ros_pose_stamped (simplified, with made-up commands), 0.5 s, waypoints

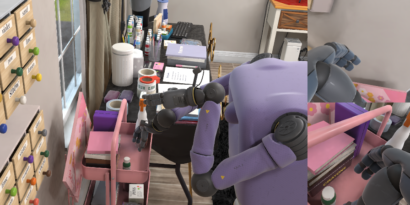R 572 -76 847, 35 22 -91, 30 -95 -11, 54, tips 17 5 105, 26 75 106, 7 75 106. L 500 60 1157, 54 -75 -39, -79 -61 8, 83, tips 17 11 104, 26 -92 107, 7 -92 107. Camera 479 1273 1817, 3 -87 -50, -100 -6 5
right_pose: {position: {x: 0.5719, y: -0.0757, z: 0.8474}, orientation: {x: -0.967, y: -0.140, z: -0.194, w: 0.087}}
right_gripper: {position: 0.0537}
right_thumb: {thumb_x: 0.0168, thumb_y: 0.0052, thumb_z: 0.1053}
right_index: {index_x: 0.0263, index_y: 0.0745, index_z: 0.1063}
right_middle: {middle_x: 0.0072, middle_y: 0.0745, middle_z: 0.1063}
left_pose: {position: {x: 0.4997, y: 0.0601, z: 1.1570}, orientation: {x: 0.757, y: -0.346, z: 0.482, w: 0.273}}
left_gripper: {position: 0.0826}
left_thumb: {thumb_x: 0.0167, thumb_y: 0.0108, thumb_z: 0.1042}
left_index: {index_x: 0.0263, index_y: -0.0918, index_z: 0.1066}
left_middle: {middle_x: 0.0072, middle_y: -0.0918, middle_z: 0.1066}

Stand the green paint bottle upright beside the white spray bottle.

right_pose: {position: {x: 0.5846, y: -0.0658, z: 0.8279}, orientation: {x: -0.971, y: -0.114, z: -0.189, w: 0.090}}
right_gripper: {position: 0.0536}
right_thumb: {thumb_x: 0.0169, thumb_y: 0.0046, thumb_z: 0.1054}
right_index: {index_x: 0.0263, index_y: 0.0753, index_z: 0.1062}
right_middle: {middle_x: 0.0072, middle_y: 0.0743, middle_z: 0.1062}
